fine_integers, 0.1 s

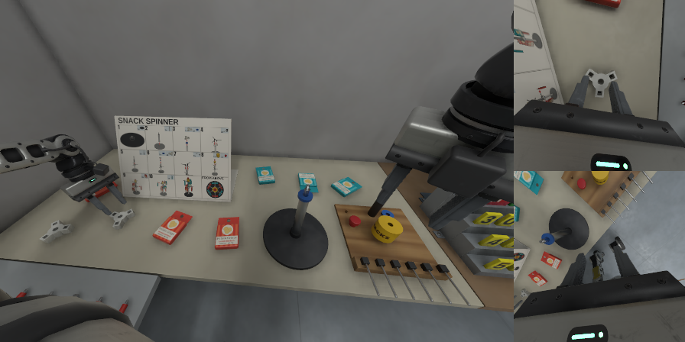R 332 -119 318, 11 -4 -99, -37 -93 -1, 51. L 292 576 68, -3 -29 -96, -100 9 1, 38. Base. Head 20 40. Camera 120 29 507, 72 26 -64, 34 -94 0
33237,-11882,31824,30637,-5883,1817,5136,29184,57563,6802,19658,-21450,2806,3798,0,0,0,3476,6996

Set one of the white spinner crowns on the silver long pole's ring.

30702,-16150,34087,30487,-6828,969,5136,28412,60414,5626,21092,-20511,2789,3798,7,6,1,3468,6991
